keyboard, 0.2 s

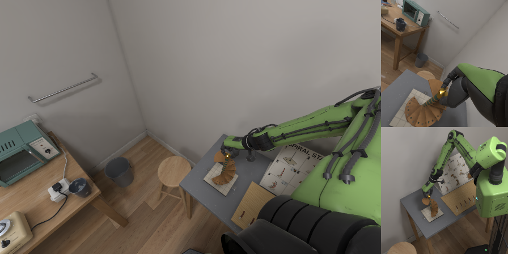R 179 617 413, -1 100 1, -73 -1 69, 9, tips 10 30 125, 20 64 125, 7 45 69, -11 42 62. Base. Head -29 46. Camera 859, 0 72 70, 100 0 0

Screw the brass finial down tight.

> x9 thumb 1 0 0
